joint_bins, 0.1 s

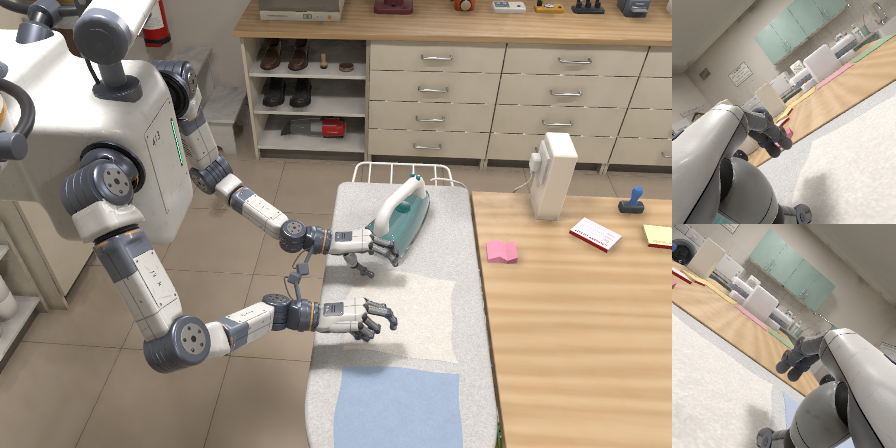R joints 31 32 -85 84 -56 -57 117, 504 -90 930, 67 5 -74, 74 6 67, 56, tips 15 12 124, 24 82 125, 6 82 125, -10 40 66, -21 39 60. L joints 2 13 -34 83 -76 -34 96, 506 100 925, 66 2 -75, -75 -5 -66, 56, tips 15 -11 124, 24 -82 126, 7 -82 125, -10 -40 66, -22 -39 59. Torso joints 744. Camera 507 -838 1875, -9 75 -66, 100 10 -2

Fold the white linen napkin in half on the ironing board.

128 128 128 127 127 128 129 149 128 128 128 128 128 128 128 128 128 128 128 128 128 128 128 128 128 128 128 128 128 128 149 128 128 128 128 128 128 128 128 128 128 128 128 128 128 128 128
